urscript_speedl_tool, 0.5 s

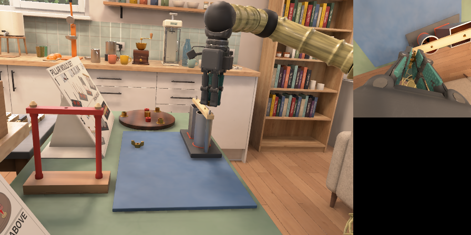R 114 180 824, -1 100 0, 48 0 88, 13. Camera 378, 2 28 96, 100 -7 0

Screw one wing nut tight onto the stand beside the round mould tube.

speedl(in_tool([-0.001, 0.001, 0.006, 0.00, -0.01, -0.01]), a=5)
rq_move(254)
